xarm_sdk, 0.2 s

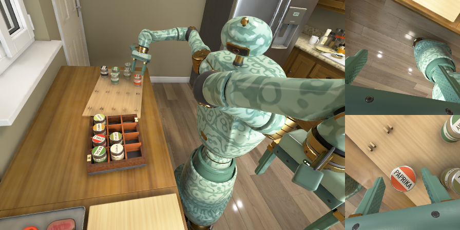R 358 -528 103, 30 23 -93, 62 -78 1, 61. L 348 452 338, 0 0 -100, 0 -100 0, 110. Base. Camera 651 509 649, -39 -68 -63, -91 40 13
right.set_servo_cartesian([358.0, -528.4, 102.8, 179.6, -22.2, 38.6])
right.set_gripper_position(470)
left.set_servo_cartesian([348.1, 451.6, 338.4, -179.9, 0.1, -0.1])
left.set_gripper_position(850)
base.move(0.0, 0.0, 0.0)

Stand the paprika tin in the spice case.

right.set_servo_cartesian([357.3, -527.8, 85.0, 179.6, -22.1, 38.5])
left.set_servo_cartesian([348.1, 451.5, 338.4, -179.9, 0.1, -0.1])
base.move(0.0, 0.1, 0.0)
